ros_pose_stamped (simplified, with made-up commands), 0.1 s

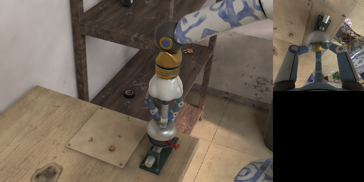R 443 116 133, 0 0 -100, -99 -13 0, 19, tips 0 -18 146, 15 9 145, -15 9 146. Camera 16 754 784, 51 -62 -59, -76 -65 3
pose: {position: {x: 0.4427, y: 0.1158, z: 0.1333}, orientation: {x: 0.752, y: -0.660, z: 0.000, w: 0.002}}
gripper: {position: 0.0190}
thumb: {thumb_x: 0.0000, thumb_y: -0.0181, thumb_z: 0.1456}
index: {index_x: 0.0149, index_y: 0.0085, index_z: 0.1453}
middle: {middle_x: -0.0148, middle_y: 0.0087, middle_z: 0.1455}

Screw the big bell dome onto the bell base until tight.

pose: {position: {x: 0.4421, y: 0.1152, z: 0.1251}, orientation: {x: 0.751, y: -0.660, z: 0.000, w: 0.002}}
gripper: {position: 0.0044}
thumb: {thumb_x: 0.0000, thumb_y: -0.0023, thumb_z: 0.1377}
index: {index_x: -0.0037, index_y: -0.0023, index_z: 0.1345}
middle: {middle_x: 0.0036, middle_y: -0.0025, middle_z: 0.1341}
